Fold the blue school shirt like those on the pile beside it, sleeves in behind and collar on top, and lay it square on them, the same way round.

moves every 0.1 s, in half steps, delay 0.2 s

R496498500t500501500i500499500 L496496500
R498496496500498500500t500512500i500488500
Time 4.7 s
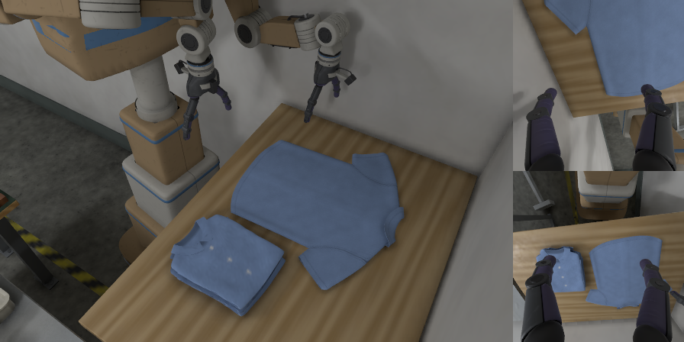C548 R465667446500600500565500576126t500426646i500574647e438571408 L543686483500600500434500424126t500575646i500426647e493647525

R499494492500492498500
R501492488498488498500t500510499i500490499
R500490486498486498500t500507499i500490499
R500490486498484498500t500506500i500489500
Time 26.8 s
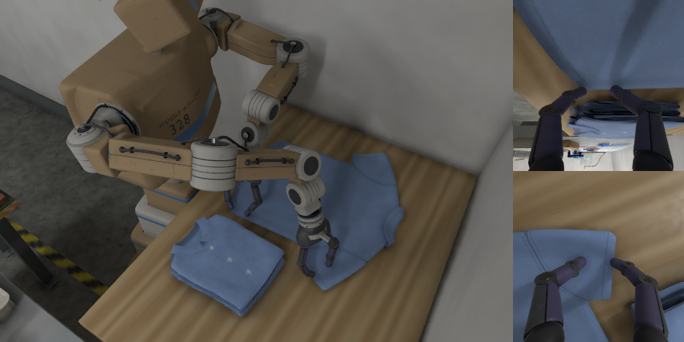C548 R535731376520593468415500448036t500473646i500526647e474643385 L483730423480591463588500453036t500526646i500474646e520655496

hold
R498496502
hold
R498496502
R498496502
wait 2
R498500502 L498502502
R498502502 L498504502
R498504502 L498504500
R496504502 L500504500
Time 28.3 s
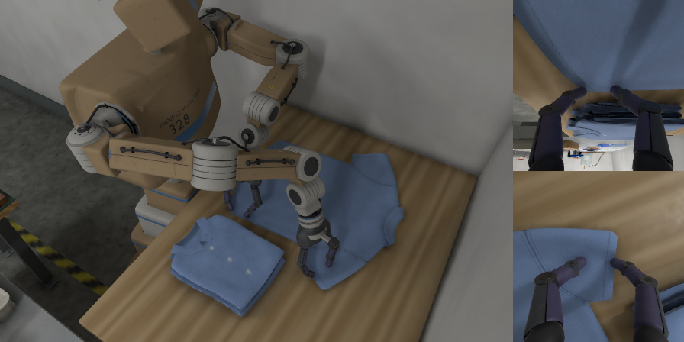C548 R535732377520593468415500448036t500473646i500526646e475644386 L483732423480591463588500453036t500526646i500474646e520656496

R502500504 L502500502
R503500506t500505500 L504502500t500494500i500505500
R503500506t500505500i500496500 L506502499t500494500i500506500
R503500506t500505500i500496500 L504502500t500494500
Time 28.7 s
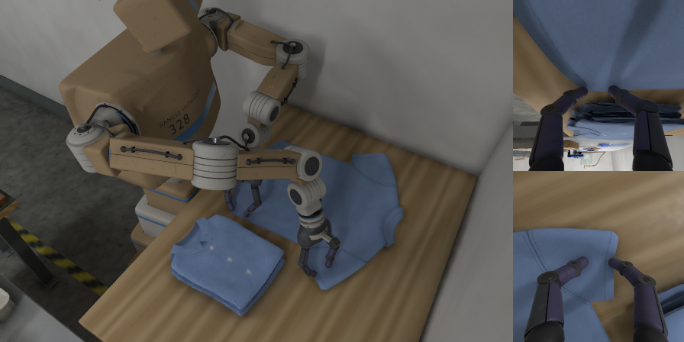C548 R536732377520593468415500448028t500477646i500522646e475644386 L483732423480591463588500453029t500522646i500476647e520656496

R503500506t500505500i500496500 L504502500t500494500i500505500
R503500506t500505500i500496501 Lt500494500i500505500
R502500504t500505500i500496501 L502502502t500494500i500505500
R502500504t500505500i500495500 L502502502t500494499i500505500
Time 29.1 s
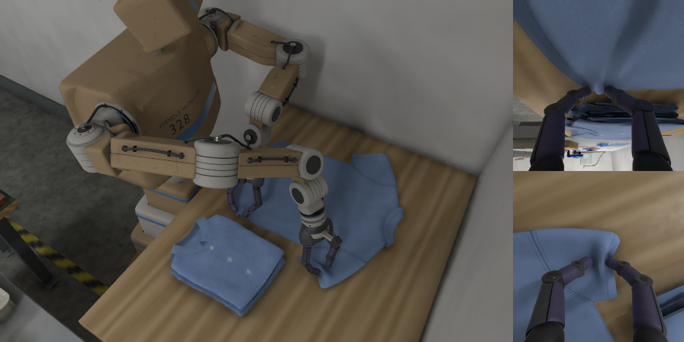C548 R538732378520593468415500448017t500484646i500518646e476645388 L484732422480591462588500453016t500515647i500483647e520656496

R503502506t500505500i500495500 L502502500t500493499i500505500
R503500506t500505500i500495500 Lt500494499i500505500
R501500506t500505500i500495500 L502502502t500495500i500505500
Rt500505500i500495500 L502502502t500495500i500505500
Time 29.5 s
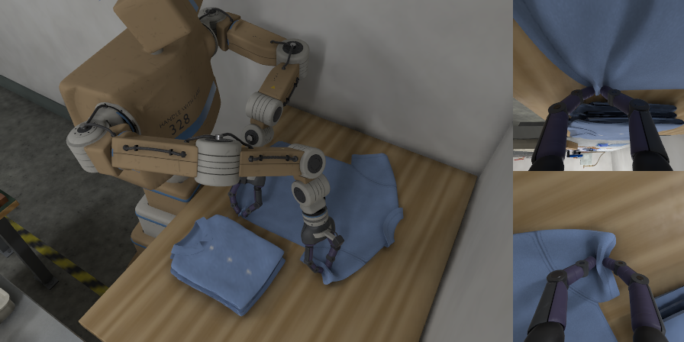C548 R539732378520593468415500448006t500490646i500513647e476645390 L485732422480591462588500453005t500509646i500488647e520656496

R498502502t500506500i500494500 Lt500494500i500506500
Rt500506499i500494499 Lt500494497i500508497
Rt500503499i500497499 Lt500484491i500523488
Rt500512494i500482492 Lt500475485i500536478
